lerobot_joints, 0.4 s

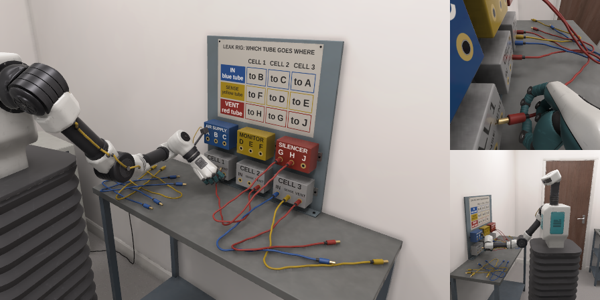R joints 31 4 56 -40 -80 139, 565 -399 45, 53 -22 -82, -52 -84 -11, 0, tips 14 39 104, 24 54 108, 7 45 63, -10 43 56, -22 42 51. Torso joints 442. Base. Camera -539 -893 636, 86 36 -36, 39 -92 1
{"j1.pos": 30.9, "j2.pos": 3.6, "j3.pos": 55.6, "j4.pos": -40.5, "j5.pos": -80.0, "j6.pos": 138.8, "grip.pos": 0, "thumb_x.pos": 14.2, "thumb_y.pos": 38.9, "thumb_z.pos": 104.4, "index_x.pos": 23.9, "index_y.pos": 53.8, "index_z.pos": 108.3, "middle_x.pos": 6.8, "middle_y.pos": 45.0, "middle_z.pos": 62.7, "ring_x.pos": -10.1, "ring_y.pos": 42.8, "ring_z.pos": 56.1, "little_x.pos": -21.8, "little_y.pos": 41.7, "little_z.pos": 51.1, "t1.pos": 441.7, "forward.pos": 0.0, "left.pos": 0.0, "turn_left.pos": 0.0}

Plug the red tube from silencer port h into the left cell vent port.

{"j1.pos": 31.0, "j2.pos": 3.6, "j3.pos": 55.5, "j4.pos": -40.4, "j5.pos": -80.1, "j6.pos": 138.7, "grip.pos": 0, "thumb_x.pos": 18.1, "thumb_y.pos": 41.4, "thumb_z.pos": 104.5, "index_x.pos": 19.6, "index_y.pos": 49.4, "index_z.pos": 105.3, "middle_x.pos": 6.8, "middle_y.pos": 44.6, "middle_z.pos": 63.1, "ring_x.pos": -10.5, "ring_y.pos": 42.7, "ring_z.pos": 56.2, "little_x.pos": -21.1, "little_y.pos": 41.0, "little_z.pos": 51.4, "t1.pos": 441.7, "forward.pos": 0.0, "left.pos": 0.0, "turn_left.pos": 0.0}
